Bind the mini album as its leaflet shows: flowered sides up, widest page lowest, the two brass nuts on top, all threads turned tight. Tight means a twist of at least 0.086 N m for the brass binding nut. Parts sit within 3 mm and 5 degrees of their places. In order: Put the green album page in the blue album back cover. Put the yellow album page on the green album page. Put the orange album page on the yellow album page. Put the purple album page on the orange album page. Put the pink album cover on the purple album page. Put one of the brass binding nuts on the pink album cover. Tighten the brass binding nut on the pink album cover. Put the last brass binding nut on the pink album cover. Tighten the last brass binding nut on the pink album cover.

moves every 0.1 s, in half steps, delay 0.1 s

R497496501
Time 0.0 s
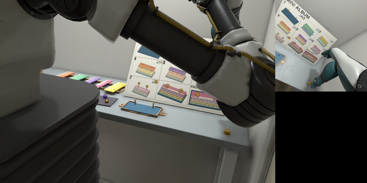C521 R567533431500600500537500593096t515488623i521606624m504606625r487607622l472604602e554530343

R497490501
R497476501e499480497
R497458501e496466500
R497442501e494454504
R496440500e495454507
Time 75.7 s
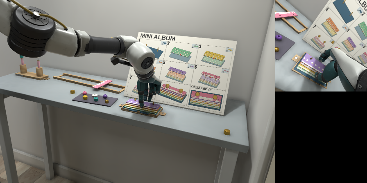C521 R513586455500600500536500593047t515516624i523578626m506578626r490540562l478539556e438516396

Rr500500502l500500502
R496490500500502500500r500500502
R496466500500512500500r500500502l500500502
R492442503500522500500r500500502
R476442512498530499500
R456458524500536500500
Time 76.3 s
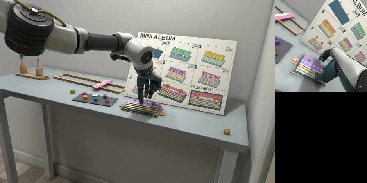C521 R513581455500600500543500590047t515516624i523578626m506578626r490540566l478539559e438514390

R444472534500540500500
R435480541502546501500
R426490548502550501500
R418498556500556500500
R417498565500560500500
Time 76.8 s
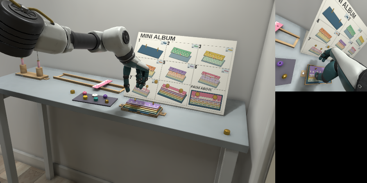C521 R500575463500600500571500570047t515516624i523578626m506578626r490540566l479539560e435515382

R420496574500564500500
R422496579500564500500
R426498585500564500500
R431500589500562500500
R437500591497562501500
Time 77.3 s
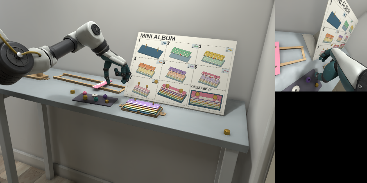C521 R480575483500600501598500520047t515516624i523578626m506578626r490540566l479539560e410544415

R441500593497562501500
R442498595497562501500
R443498594500560500500
R450504579500552500500
R463518557500540500500
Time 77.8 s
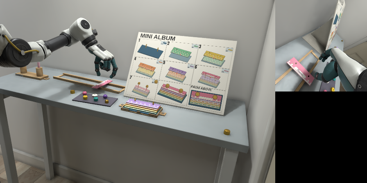C521 R468575504500600500596500473047t515516624i523578626m506578626r490540566l479539560e398540445

R480522531498524499500
hold
hold
hold
hold
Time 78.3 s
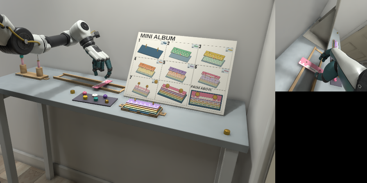C521 R463578512500600500589500455047t515516624i523578626m506578626r490540566l479539560e395533456

hold
hold
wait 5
R498516499t500503500i500498500m500498500
R497536501t501508499i500496499m500496499r500500498l500500499
R497546501t500503500i500498500m500498500r499500500l501500500
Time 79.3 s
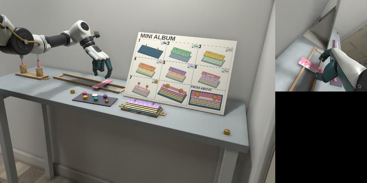C521 R463581512500600500589500455045t515517624i523577626m506578626r490540566l479539560e395533456

R497540503t501507499i500496499m500496499r500500498l500500499
R497530501t500501500i500499500m500499500r500500501l500500501
R496522499t500498500
hold
R496502499
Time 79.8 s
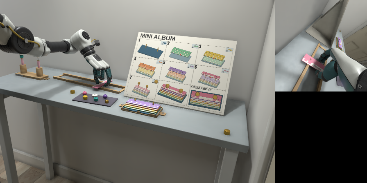C521 R463590512500600500589500455038t515521624i523574625m506574625r490540566l478539560e395533457

hold
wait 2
Rt500504500i500496500m500495500
hold
Ri500496500
Rt500503500i500496500m500495500
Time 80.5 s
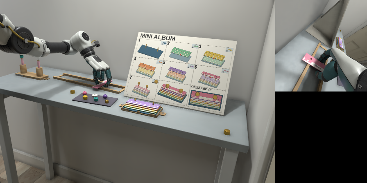C521 R463590512500600500589500455034t515522624i523571625m506571625r490540566l478539560e395533457

Rt500503500i500496500m500495500
Rt500503500i500496500
Rt500499500i500496500m500501500
Rt500503500i500499500m500498500
Rt500509498i500498499m500496498r500500498l501500498
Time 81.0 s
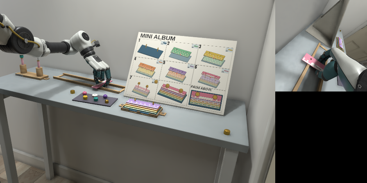C521 R463590512500600500589500455029t515523624i523567625m506567626r490540566l478539560e395533457

Rt501515497i500496499m500493498r500500497l501500497
Rt501515496i499495498m500493497
Ri499493499m500492498r500500497l501500497
Rt501514497r500500497
Rm500492497l501500498
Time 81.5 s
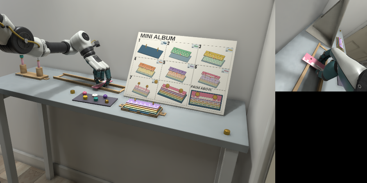C521 R463590512500600500589500455026t515525624i523567625m506566625r490540563l479539557e395533457

Rr500500497l500500498
R498492499502498501500
R499466497502492501500r500501497l500500498
R504440491500482500500
R524434466501464498500r500501498l500501498
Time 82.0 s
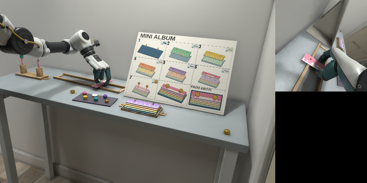C521 R463587512500600500591501458026t515525624i523566626m507566625r490540559l479539553e394535455

R545448440500448500500
R559470420500438500500
R565484414500436500500m499493498r499501499l500501499
R567494410501436498500
R568496413501436498500
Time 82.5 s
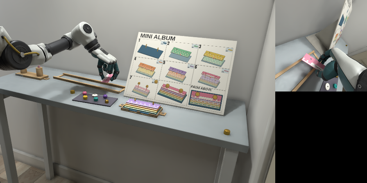C521 R474578498500600500600500497026t515525624i523566626m506566625r490541557l479541552e402543434

R565496414500436500500r500501499l500501499
R565494414500438500500
R565494414500438500500
R566496412500438500500
R565496414502440501500
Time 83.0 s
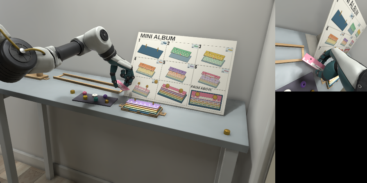C521 R492578475500600500584500554026t515525624i523566626m506566626r490543556l478542551e427530393

R564496417502442501500
R558496426502448501500
R554496433500454500500
R549496440500458500500
R538508450500464500500
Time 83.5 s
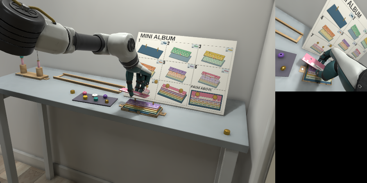C521 R507579456500600500552500585026t515525624i523566626m506566626r490543556l478542551e439509382

R527522463500472500500
R510522480502482501500
hold
R496498499
hold
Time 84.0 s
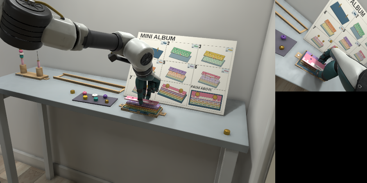C521 R512582450499600501536499593026t515525624i523566626m506566626r490543556l478542551e439510386

hold
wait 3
R503496514500498500500
R509496527
R509496533502496501500
R506498528
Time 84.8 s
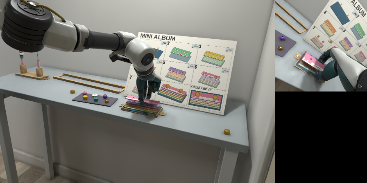C521 R513582453499600501536499593026t515525624i523566626m506566626r490543556l478542551e439514393

R502500518500498500500
R497502507
R496502500
R497502497
R496502499
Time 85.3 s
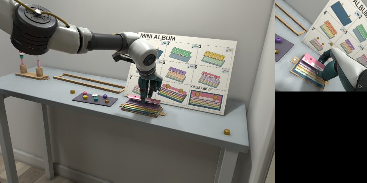C521 R514584456499600501534499594026t515525624i523566626m506566626r490543556l478542551e439515397

R496504499
hold
hold
hold
hold
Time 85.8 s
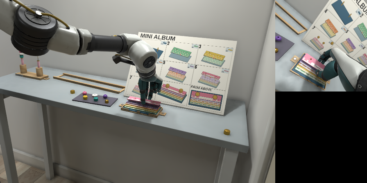C521 R514585456499600501534499594026t515525624i523566626m506566626r490543556l478542551e439516398

hold
R496494500
R494494500
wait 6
R496498499
hold
R496498500
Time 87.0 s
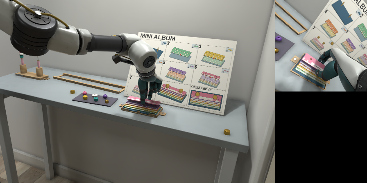C521 R514585456499600501534499594026t515525624i523567626m506566626r490543556l478542551e439516398

hold
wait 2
Rt500507499i500496499m500496499
Rt501500500i500499500m500499500
R496496499t500498500i500502500m500502500
Rt500496500i500505500m500504500
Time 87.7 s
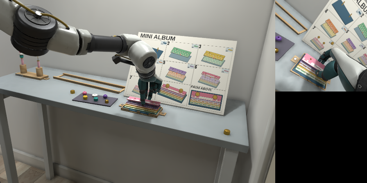C521 R514585456499600501534499594027t515524625i524567626m506566626r490543556l478542551e438516398

Rt500494500i500508500m500509500r500499502l500499501
Rr500497503l501497503
Rt500498500m500504500r500498506l500499504
Ri500500499r500499504l500499503
Rr500500503l501499506
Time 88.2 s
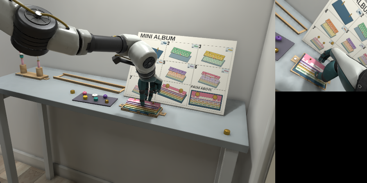C521 R514585456499600501534499594042t516518625i524575626m506575626r490540559l478540553e438516398

Rr500500502
Rm500500499r500500502
Rr500500502
Rr500500502
R496490500t499505500i500496501m500496500r500500503
R491466501500498500500t500504499i500499500m500498500r500500502
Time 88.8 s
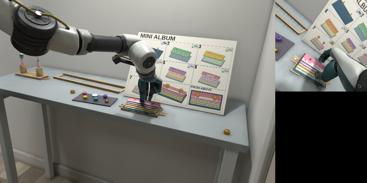C521 R514585456499600501534499594040t516519625i524574625m506575625r490540564l479539559e438516398

R483442506498494499500t500504500i500497500m500496500
R450442517498492499500t500505499
R415462532499490502500t500499500i500501500m501500500
R388484540499488502500t500504500i500498500m500498500r500500499
R384492545500488500500t500498500i500501500m500501500r500500501
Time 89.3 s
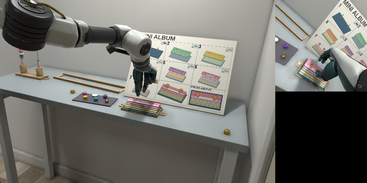C521 R506576459499600500530500595031t515525624i524571625m506571625r490540566l479539559e440510387

R384498545500488500500t500504500i500498500m500497500r500500499
R386498546500488500500t500498500i500500501m500500501r500500501
R386498546500488500500i500499500
R386498546500488500500m500501500
R387498544500488500500
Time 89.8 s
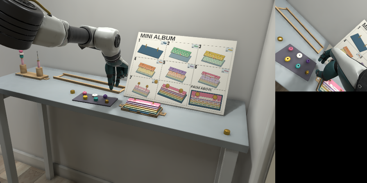C521 R476576471500600500519500598031t515524624i524570626m506570626r490540566l479539559e435512378

R388496545500488500500
R388498545500488500500
R388498545500486500500
R388498545500486500500
R394500543500488500500
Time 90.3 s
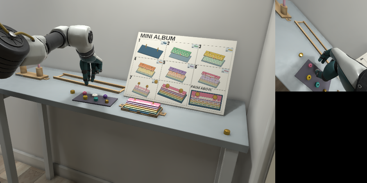C521 R449576482500600500509500600032t515523624i524570625m506570625r490540566l479539559e420533384

R416512534500492500500
R444524523500494500500
R472522513
hold
hold
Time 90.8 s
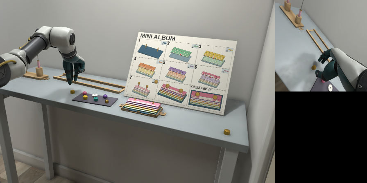C521 R434580488500600500503500600032t515523624i524570625m506570625r490540566l479539559e406545392

hold
hold
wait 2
R499500502
hold
hold
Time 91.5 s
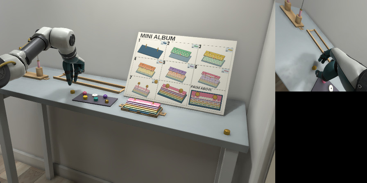C521 R434580488500600500503500600032t515523624i524570625m506570625r490540566l479539559e406545392

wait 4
R499516502
R499536502
R499546502
R499540502
R497532501
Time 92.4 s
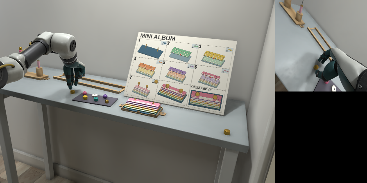C521 R434587489500600500503500600032t515523624i524570625m506570625r490540566l479539559e402547393

R497522501
R498512499
hold
hold
hold
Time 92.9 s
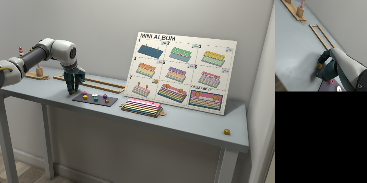C521 R434591489500600500503500600032t515523624i524570625m506570625r490540566l479539559e400548393

Rt500504500i500496500m500495500
hold
Rt500504500i500496500m500495500
Rt500503500i500496500m500495500
Rt500503500i500496500m500495500
Rt500503500i500496500m500495500
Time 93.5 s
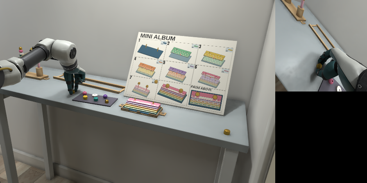C521 R434591489500600500503500600021t515528624i524565625m506564625r490540566l479539559e400548393

Rt500504500i500496500m500495500
Ri500496500m500495500
Rt500499500i500495500m500499500
Rt500501500i500499500m500499499
Rt500506498i500499499m500497498r500500499
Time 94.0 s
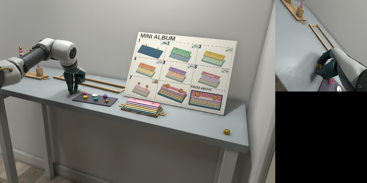C521 R434591489500600500503500600015t515529624i524559626m506559626r490540566l479539559e400548393

Rt501512497i499498499m500495498r500500497l500500498
Rt500509498m500496499l501500497
Rr500500497
Ri499496498m500495498r500500497l501501497
Rr500500497
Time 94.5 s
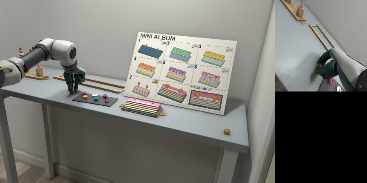C521 R434591489500600500503500600013t516532624i523560626m506559626r490540563l479539556e400548393

Rt500508498r500500497l500500498
R497492501500498500500r500500497l500500498
R497472501500490500500l500500498
R499448502500480500500t501509497r500501497l500501498
R500436504500464500500
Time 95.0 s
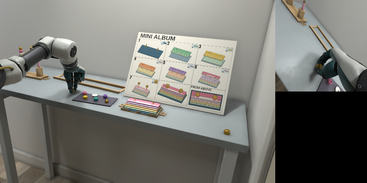C521 R434588489500600500499500600013t515531624i523560625m507558625r491540559l479540553e402547393

R503438508500448500500t501510497i500496499m499495498l500501499
R507444516500436500500i499495499r499501499l500501499
R512452524500434500500
R519462535499434502500r499501499l500501499
R525470542499434502500r500502499
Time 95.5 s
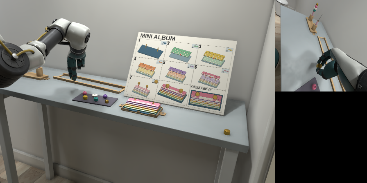C521 R436575492501600500454500589012t516532624i523560625m506558625r490541557l478541551e417539398

R527480547500434500500
R526488549500434500500
R526494549500436500500
R527496547500436500500
R524496544501440498500
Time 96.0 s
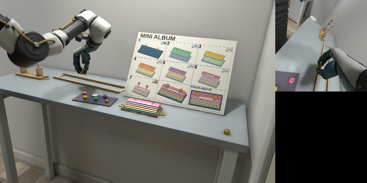C521 R444573505500600500412500547012t516532624i523560625m506558625r490543556l478542551e419532434

R520496538499446497500
R513494527499460497500
R504494512500478500500
Rt499509498
hold
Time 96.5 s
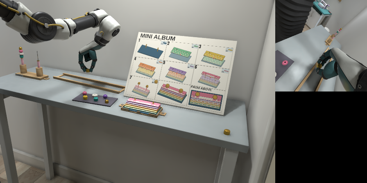C521 R447572511499600500402499520012t516532624i523560625m506558625r490543556l478542551e418521452

R499496497499500497500
hold
hold
hold
hold
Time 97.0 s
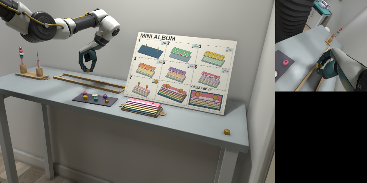C521 R447572511500600500402500520012t515532624i523560625m506558625r490543556l478542551e418521453

R497496497
hold
R497496497
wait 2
B500498498
B502489490
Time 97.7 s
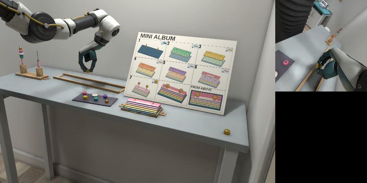C521 R448572510500600500402500520012t515532624i523560625m506558625r490543556l478542551e418521452

B503477478
R504498495 B505465467
B506456458
B507450453
B506447450
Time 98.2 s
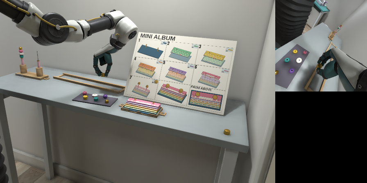C521 R471572493500600499405501530012t515532624i523560625m506558625r490543556l478542551e433521441

B506449452
B505456458
B504465467
B503476477
B502489489
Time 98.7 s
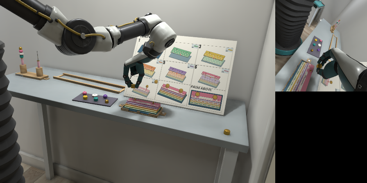C521 R503573463500600500410500544012t515532624i523560625m506558625r490543556l478542551e458522416

hold
hold
Rt501510497
hold
hold
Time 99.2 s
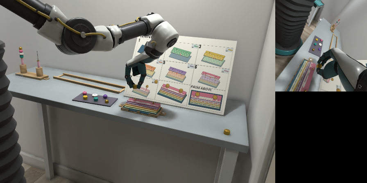C521 R504572462500600500411500545012t515532624i523560625m506558625r490543556l478542551e461521413

hold
hold
hold
hold
hold
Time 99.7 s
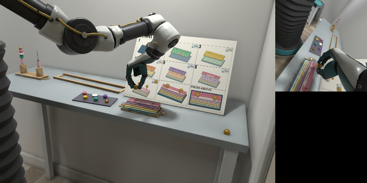C521 R504572461500600500411500545011t515532624i523560625m506558625r490543556l478542551e461521413

R495510496
R491522495
R491520495
hold
R496498499
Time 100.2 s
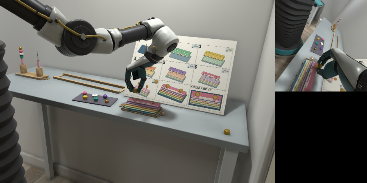C521 R504576461500600500411500545011t515532624i523560625m506558625r490543556l478542551e460522413

hold
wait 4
R499506502
R499516502
R499520502
R498518499
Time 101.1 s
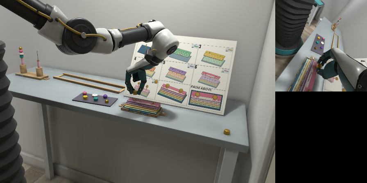C521 R504579461500600500411500545011t515532624i523560625m506558625r490543556l478542551e460521414

R498512499
R496508499
R496504499
R496504500
R496504500
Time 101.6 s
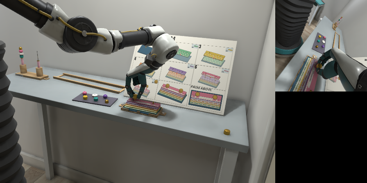C521 R504582461500600500411500545011t515532624i523560625m506558625r490543556l478542551e460520415

R496502499
R498500499
R496500499
R496498499
hold
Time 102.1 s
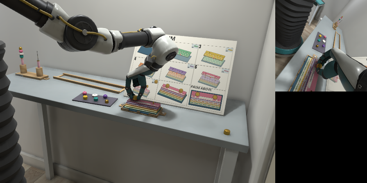C521 R504584461500600500411500545011t515532624i523560625m506558625r490543556l478542551e460520416

hold
R496496499
hold
hold
hold
R496496499500514500500
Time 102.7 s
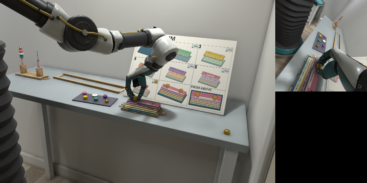C521 R504584461500600500411500545012t515532624i523560625m506558625r490543556l478542551e460520416

R496496499500530500500
R499498497501548498500
R496496499501562498500
R496496499500580500500
R496496499500592500500
